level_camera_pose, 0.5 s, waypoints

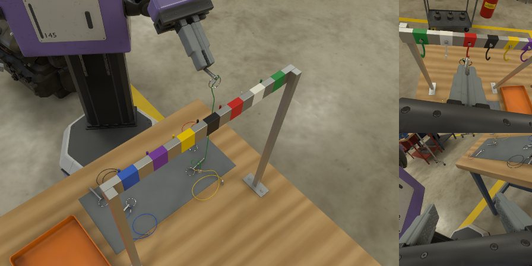R -482 641 607, 91 39 14, 2 29 -96, 94. L 23 400 450, 43 54 -72, -86 0 -51, 4. Camera 817, 3 80 60, 100 -4 0
R379660402591539514502529404094 L506600362543554428414500449004

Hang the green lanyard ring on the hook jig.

R380660402591539514502529404094 L523602367545562436418500443000
